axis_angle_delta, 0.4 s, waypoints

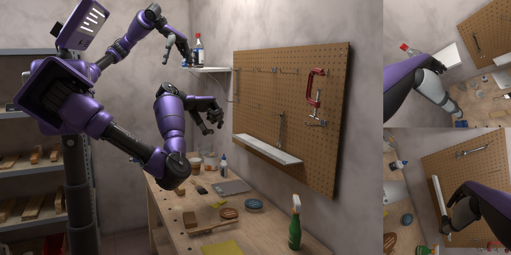R 747 -161 442, 44 -46 -77, 87 44 23, 21, tips 29 49 196, 29 116 198, 11 76 130, -17 70 116, -37 68 104. L 689 350 806, 0 0 -100, -97 -25 0, 168, tips 26 18 216, 37 -182 218, 7 -183 219, -22 -184 213, -49 -181 180. Camera 177 -1476 811, 30 92 -24, 95 -32 -3

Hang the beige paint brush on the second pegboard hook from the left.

right position: -1.1 11.4 -9.5; rotation: 0.76 0.51 -0.41 14.6; gripper: 2.1; thumb: 0.0 0.0 0.0; index: 0.0 0.0 0.0; middle: 0.0 0.0 0.0; ring: 0.0 0.0 0.0; little: 0.1 0.0 -0.1
left position: 0.0 -0.1 0.0; rotation: 0.85 0.49 -0.17 0.4
